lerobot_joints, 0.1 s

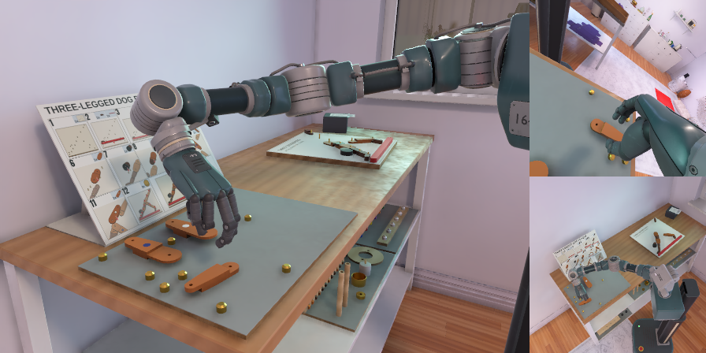R joints 75 31 -72 50 111 -96 -98, 582 -168 83, -1 0 -100, -45 89 0, 37, tips 16 20 124, 23 73 126, 6 73 125, -10 40 66, -21 39 60. Torso joints 651. Base. Camera 734 407 368, -37 -88 -31, -92 39 0
{"j1.pos": 74.6, "j2.pos": 31.1, "j3.pos": -72.5, "j4.pos": 49.5, "j5.pos": 110.7, "j6.pos": -96.2, "j7.pos": -98.2, "grip.pos": 39, "thumb_x.pos": 15.5, "thumb_y.pos": 20.4, "thumb_z.pos": 124.3, "index_x.pos": 23.3, "index_y.pos": 72.8, "index_z.pos": 125.6, "middle_x.pos": 5.8, "middle_y.pos": 72.9, "middle_z.pos": 125.4, "ring_x.pos": -9.9, "ring_y.pos": 40.4, "ring_z.pos": 65.7, "little_x.pos": -21.4, "little_y.pos": 39.1, "little_z.pos": 59.7, "t1.pos": 651.4, "forward.pos": 0.0, "left.pos": 0.0, "turn_left.pos": 0.0}

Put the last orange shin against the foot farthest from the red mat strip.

{"j1.pos": 74.3, "j2.pos": 27.5, "j3.pos": -75.1, "j4.pos": 45.6, "j5.pos": 111.2, "j6.pos": -93.9, "j7.pos": -100.5, "grip.pos": 39, "thumb_x.pos": 15.4, "thumb_y.pos": 19.9, "thumb_z.pos": 124.3, "index_x.pos": 23.3, "index_y.pos": 73.2, "index_z.pos": 125.6, "middle_x.pos": 5.7, "middle_y.pos": 73.4, "middle_z.pos": 125.3, "ring_x.pos": -9.9, "ring_y.pos": 40.5, "ring_z.pos": 65.7, "little_x.pos": -21.2, "little_y.pos": 39.1, "little_z.pos": 59.7, "t1.pos": 651.4, "forward.pos": 0.2, "left.pos": -0.1, "turn_left.pos": 0.0}
